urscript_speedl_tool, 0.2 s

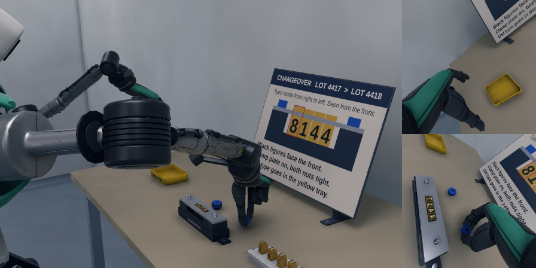R 85 484 1016, 0 100 1, 27 -1 96, 18, tips 16 30 124, 25 63 126, 6 62 125, -10 43 56, -22 42 51. L -167 353 1399, 0 100 0, -88 0 -48, 96, tips 15 12 123, 23 -106 124, 6 -106 125, -10 -40 66, -21 -39 60. Base. Camera 511, -1 27 96, 100 4 0

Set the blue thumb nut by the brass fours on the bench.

speedl(in_tool([0.002, -0.001, 0.025, -0.04, 0.01, 0.29]), a=5) # right
rq_move(247) # right
set_thumb([0.000, 0.000, 0.000]) # right
set_index([0.000, 0.000, 0.000]) # right
set_middle([0.000, 0.000, 0.000]) # right
set_ring([0.000, 0.000, 0.000]) # right
set_little([0.000, 0.000, 0.000]) # right
speedl(in_tool([0.000, 0.000, 0.000, 0.00, 0.00, 0.00]), a=5) # left
rq_move(0) # left
set_thumb([0.000, 0.000, 0.000]) # left
set_index([0.000, 0.000, 0.000]) # left
set_middle([0.000, 0.000, 0.000]) # left
set_ring([0.000, 0.000, 0.000]) # left
set_little([0.000, 0.000, 0.000]) # left
set_base([0.000, 0.000, 0.00])
